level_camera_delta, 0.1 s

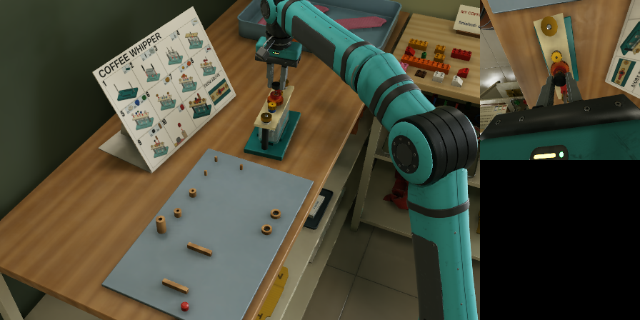R 102 808 1212, 0 100 0, -95 0 32, 23. Camera 980, 0 67 75, 100 -1 0

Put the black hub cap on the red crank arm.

R500504500500500500477
